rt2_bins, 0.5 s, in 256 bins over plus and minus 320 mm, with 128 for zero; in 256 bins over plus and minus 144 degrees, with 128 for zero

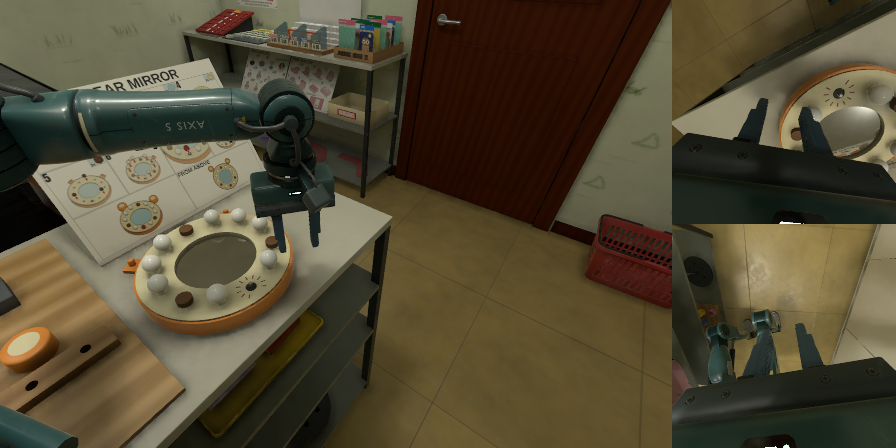R 316 -316 157, 0 0 -100, -6 -100 0, 30. L 464 198 98, 0 0 -100, -52 85 0, 41. Base. Head 17 39. Camera 111 25 448, 74 23 -63, 30 -96 0

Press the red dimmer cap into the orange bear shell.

0 128 128 128 128 128 128 185 108 170 127 128 128 112 160 128 128 128 128 128
